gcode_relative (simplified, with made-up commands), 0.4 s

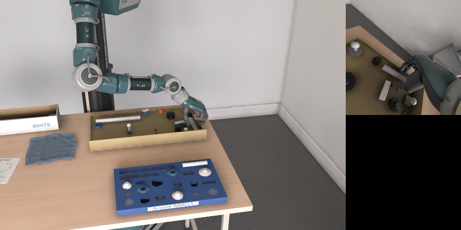R 403 22 774, 0 1 -100, 70 72 0, 31, tips 15 23 124, 24 69 126, 6 70 126, -10 40 66, -21 39 60. Base. Camera 1059 -1209 1600, -46 74 -49, 85 52 0

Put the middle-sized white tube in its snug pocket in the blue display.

G91 G1 X-0.4 Y0.2 Z-9.6 A0.0 B0.0 C0.0 S27.3
M100 (thumb) 0.5 4.2 -0.4
M100 (index) -0.5 -6.2 -0.4
M100 (middle) 0.0 -5.9 -0.4
M100 (ring) 0.0 0.0 0.7
M100 (little) -0.1 0.6 -0.2
